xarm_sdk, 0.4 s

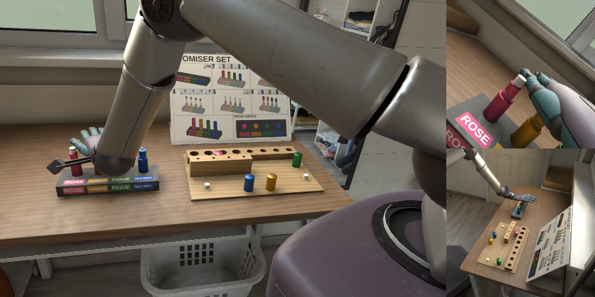R 712 274 39, 47 1 -88, 88 1 47, 29, tips 55 104 74, 26 143 97, 4 153 102, -17 145 98, -40 123 85. Camera -31 339 479, 76 -45 -47, -48 -87 7
arm.set_servo_cartesian([711.7, 274.2, 39.3, 151.7, -0.1, 90.6])
arm.set_gripper_position(259)
arm.move_thumb(55.5, 104.0, 74.3)
arm.move_index(26.4, 143.3, 97.0)
arm.move_middle(4.2, 153.1, 102.0)
arm.move_ring(-17.4, 144.8, 97.6)
arm.move_little(-39.8, 122.6, 85.0)

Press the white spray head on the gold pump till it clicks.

arm.set_servo_cartesian([710.7, 273.3, 22.7, 152.0, -0.1, 90.6])
arm.set_gripper_position(262)
arm.move_thumb(55.4, 104.1, 74.8)
arm.move_index(26.3, 143.4, 97.0)
arm.move_middle(4.0, 152.8, 102.0)
arm.move_ring(-17.3, 144.8, 97.7)
arm.move_little(-39.8, 122.6, 84.9)
